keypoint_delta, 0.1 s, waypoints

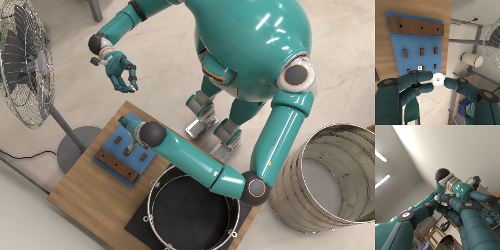R -125 949 486, 54 -29 -79, -46 68 -57, 0, tips 0 -4 145, 12 8 147, -12 3 145. L -134 1094 392, -33 88 34, -72 -47 51, 17, tips 0 19 130, 12 -16 131, -12 -14 131. Base. Camera 1253, 4 93 36, 100 -4 0

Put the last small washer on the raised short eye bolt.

R500501499499500500499500500t500510495i500488495m500495498 L528468498484477518460470537t500497498i500503499m500503499 B500500500
